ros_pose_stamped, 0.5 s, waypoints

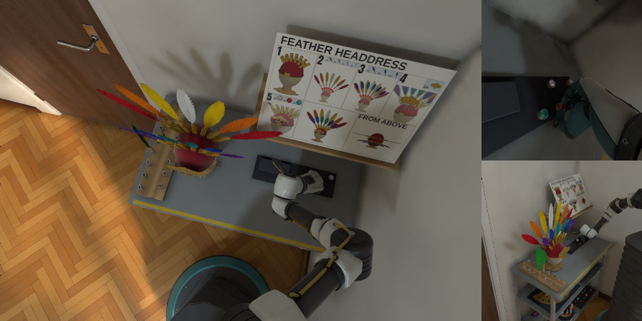R 35 -648 21, -21 4 -98, -41 -91 5, 5, tips 18 32 106, 18 60 108, 7 45 63, -10 42 56, -22 42 51. Base. Camera 115 -297 1171, 16 -23 -96, -80 -60 1
pose: {position: {x: 0.0348, y: -0.6477, z: 0.0212}, orientation: {x: 0.971, y: -0.213, z: -0.108, w: 0.004}}
gripper: {position: 0.0052}
thumb: {thumb_x: 0.0179, thumb_y: 0.0323, thumb_z: 0.1061}
index: {index_x: 0.0180, index_y: 0.0605, index_z: 0.1081}
middle: {middle_x: 0.0065, middle_y: 0.0446, middle_z: 0.0630}
ring: {ring_x: -0.0101, ring_y: 0.0424, ring_z: 0.0561}
little: {little_x: -0.0220, little_y: 0.0419, little_z: 0.0511}
base: {forward: 0.0000, left: 0.0000, turn_left: 0.000}

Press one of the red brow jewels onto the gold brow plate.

pose: {position: {x: 0.0596, y: -0.6248, z: 0.0516}, orientation: {x: 0.983, y: -0.144, z: -0.108, w: 0.027}}
gripper: {position: 0.0000}
thumb: {thumb_x: 0.0176, thumb_y: 0.0359, thumb_z: 0.1035}
index: {index_x: 0.0190, index_y: 0.0536, index_z: 0.1042}
middle: {middle_x: 0.0065, middle_y: 0.0446, middle_z: 0.0629}
ring: {ring_x: -0.0105, ring_y: 0.0419, ring_z: 0.0565}
little: {little_x: -0.0216, little_y: 0.0419, little_z: 0.0513}
